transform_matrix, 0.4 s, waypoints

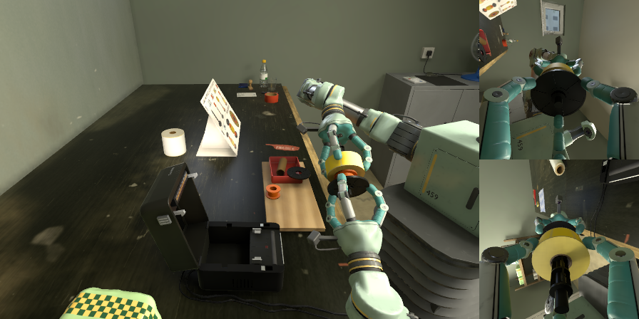R 396 -83 1109, 34 84 -42, -60 -15 -79, 78, tips 0 -44 146, 41 25 146, -41 26 146. L 421 -25 1081, -34 -84 42, 60 15 78, 80, tips 0 47 147, 42 -25 146, -42 -25 146. Base. Camera 824 402 1456, -28 -83 -48, -94 33 -1
right matrix: 0.723 -0.599 0.344 0.396 -0.522 -0.147 0.840 -0.083 -0.453 -0.787 -0.419 1.109; gripper: 0.078; thumb: 0.000 -0.044 0.146; index: 0.041 0.025 0.146; middle: -0.041 0.026 0.146
left matrix: 0.723 0.602 -0.339 0.421 -0.519 0.148 -0.842 -0.025 -0.457 0.784 0.419 1.081; gripper: 0.080; thumb: 0.000 0.047 0.147; index: 0.042 -0.025 0.146; middle: -0.042 -0.025 0.146
base: 0.000 0.000 0.000

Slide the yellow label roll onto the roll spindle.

right matrix: 0.722 -0.599 0.345 0.396 -0.522 -0.146 0.840 -0.085 -0.453 -0.787 -0.418 1.110; gripper: 0.088; thumb: 0.000 -0.051 0.146; index: 0.047 0.028 0.147; middle: -0.046 0.029 0.147
left matrix: 0.723 0.602 -0.339 0.421 -0.519 0.149 -0.842 -0.025 -0.456 0.785 0.420 1.081; gripper: 0.065; thumb: 0.000 0.019 0.140; index: 0.002 -0.005 0.130; middle: -0.002 -0.004 0.131
